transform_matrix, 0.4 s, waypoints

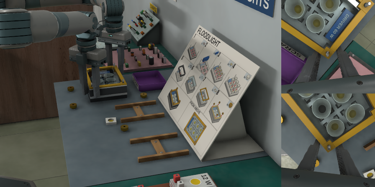R 562 48 40, 0 1 -100, 97 -26 0, 40. L 578 269 40, -1 -2 -100, -97 25 0, 40. Base. Camera 1112 -1188 657, -26 87 -42, 96 27 -2
right matrix: 0.255 0.967 0.004 0.562 0.967 -0.255 0.013 0.048 0.014 0.001 -1.000 0.040; gripper: 0.040
left matrix: -0.255 -0.967 -0.005 0.578 -0.967 0.255 -0.016 0.269 0.017 0.001 -1.000 0.040; gripper: 0.040
base: 0.000 0.000 0.000

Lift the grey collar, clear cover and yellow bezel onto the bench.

right matrix: 0.255 0.967 0.005 0.562 0.967 -0.255 0.015 0.053 0.016 0.001 -1.000 0.043
left matrix: -0.256 -0.967 -0.005 0.578 -0.966 0.256 -0.020 0.264 0.021 0.000 -1.000 0.043
